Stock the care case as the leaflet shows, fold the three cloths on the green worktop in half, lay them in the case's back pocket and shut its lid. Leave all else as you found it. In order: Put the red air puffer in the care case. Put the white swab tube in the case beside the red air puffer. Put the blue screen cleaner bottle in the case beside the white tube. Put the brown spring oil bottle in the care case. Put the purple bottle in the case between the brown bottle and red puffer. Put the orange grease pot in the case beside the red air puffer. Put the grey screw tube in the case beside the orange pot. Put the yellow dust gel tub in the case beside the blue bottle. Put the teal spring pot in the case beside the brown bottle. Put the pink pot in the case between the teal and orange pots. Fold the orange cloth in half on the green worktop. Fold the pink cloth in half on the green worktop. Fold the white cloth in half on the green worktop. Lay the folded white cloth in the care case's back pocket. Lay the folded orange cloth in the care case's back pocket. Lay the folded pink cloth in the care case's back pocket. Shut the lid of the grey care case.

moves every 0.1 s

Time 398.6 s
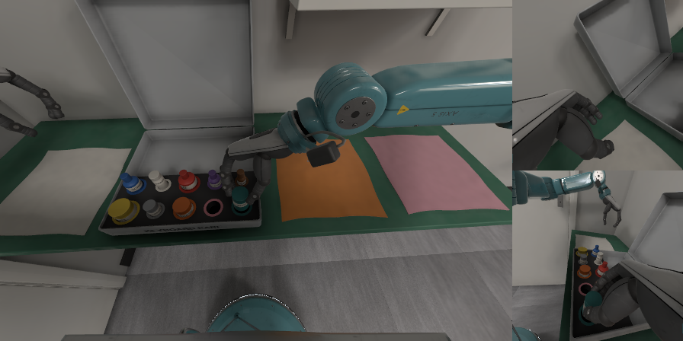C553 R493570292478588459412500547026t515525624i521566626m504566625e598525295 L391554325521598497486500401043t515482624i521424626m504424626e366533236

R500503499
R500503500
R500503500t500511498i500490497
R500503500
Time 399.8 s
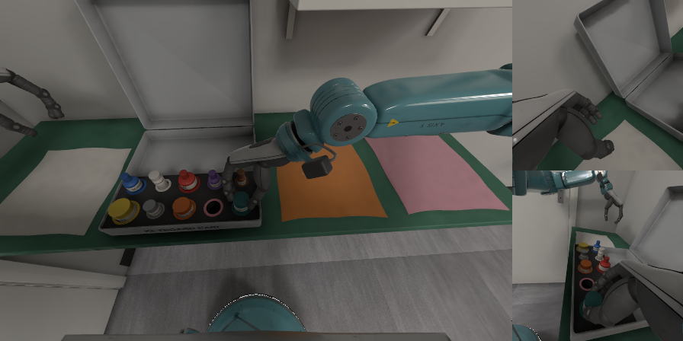C553 R493575292478589459412500547026t515525624i522565626m504566625e598527295 L391554325521598497486500401043t515482624i521424626m504424626e366533236

R500505500t501508499i499493498
R500504500
R500503500m501500500
R500502500e500497500
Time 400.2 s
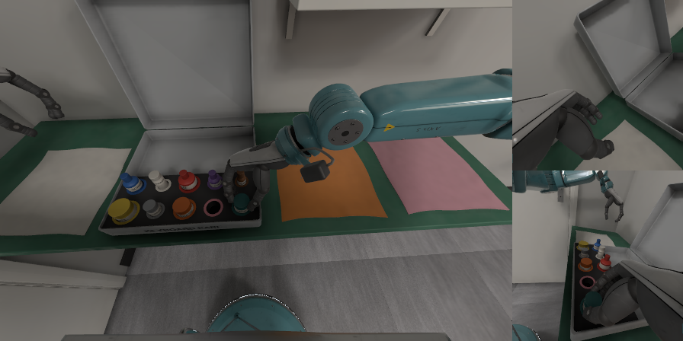C553 R493577292478589459412500547027t515524625i521565626m504566625e598528295 L391554325521598497486500401043t515482624i521424626m504424626e366533236

R500501500
R500500500
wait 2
R500500500t501504499i500497499
Rt500499500i500499500
Ri500501500m500501500
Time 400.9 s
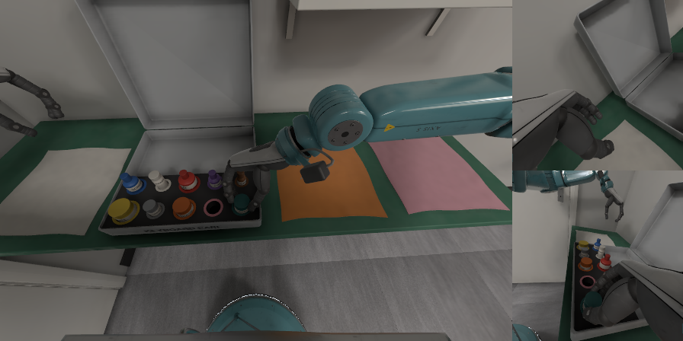C553 R493577292478589459412500547028t515523625i521566626m505567625e597527295 L391554325521598497486500401043t515482624i521424626m504424626e366533236

Rt500499500i500502500m500502500
Rt500498500i500502500m500503500
Rt500497500i500503500m500504500
Rt500494500i500509500m500507500
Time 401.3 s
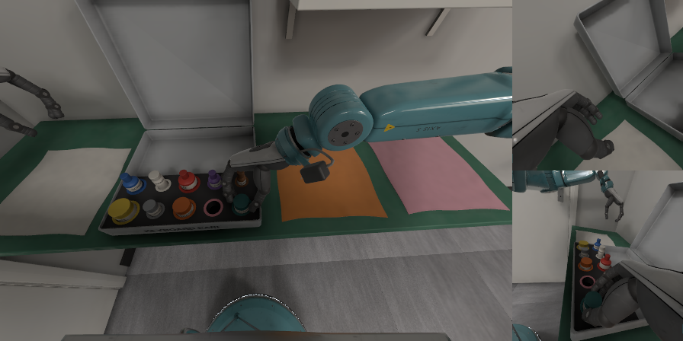C553 R493577292478589459412500547034t515520625i521569626m505570625e597527295 L391554325521598497486500401043t515482624i521424626m504424626e366533236

Rt500496500
hold
Ri500501500
Rt501500500
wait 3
R500496500t500498500i500502500m500503500
